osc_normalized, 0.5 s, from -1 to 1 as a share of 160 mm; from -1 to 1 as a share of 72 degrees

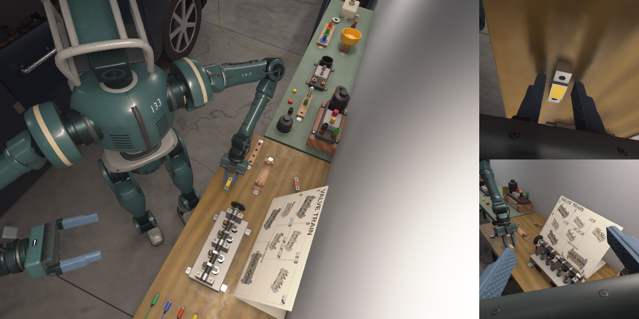R 380 -218 1251, 20 96 -18, 92 -12 38, 110. L 253 262 842, 24 -35 -91, 82 57 0, 32. Base. Camera 687 -89 1903, -40 36 -84, 55 83 9

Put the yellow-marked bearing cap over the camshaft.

[0.000, 0.000, 0.000, 0.000, 0.000, 0.000, -1.00, 0.000, 0.000, 0.005, 0.000, 0.000, 0.000, 1.00, 0.000, 0.000, 0.000]
